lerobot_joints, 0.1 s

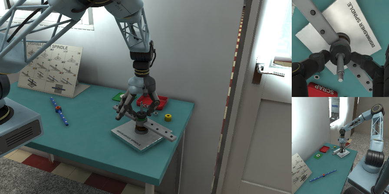R joints 72 49 62 119 -59 51 -106, 567 -231 118, 0 0 -100, -67 74 0, 38, tips 0 -32 175, 30 103 174, 0 30 178, -30 99 175. Torso joints 520. Camera -197 -794 669, 73 52 -45, 58 -81 1
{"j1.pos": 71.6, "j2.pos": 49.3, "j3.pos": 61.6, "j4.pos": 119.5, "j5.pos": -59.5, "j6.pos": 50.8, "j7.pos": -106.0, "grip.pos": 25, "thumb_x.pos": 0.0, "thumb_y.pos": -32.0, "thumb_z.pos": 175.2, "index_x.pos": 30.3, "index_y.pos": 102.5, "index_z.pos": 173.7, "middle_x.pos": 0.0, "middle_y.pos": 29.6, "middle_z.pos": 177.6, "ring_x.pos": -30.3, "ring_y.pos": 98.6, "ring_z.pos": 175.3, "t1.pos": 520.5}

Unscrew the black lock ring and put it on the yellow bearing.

{"j1.pos": 71.5, "j2.pos": 49.3, "j3.pos": 61.5, "j4.pos": 119.5, "j5.pos": -59.5, "j6.pos": 50.7, "j7.pos": -105.7, "grip.pos": 25, "thumb_x.pos": 0.0, "thumb_y.pos": -33.0, "thumb_z.pos": 175.2, "index_x.pos": 30.3, "index_y.pos": 103.7, "index_z.pos": 173.6, "middle_x.pos": 0.0, "middle_y.pos": 30.6, "middle_z.pos": 177.6, "ring_x.pos": -30.3, "ring_y.pos": 98.5, "ring_z.pos": 175.3, "t1.pos": 520.6}
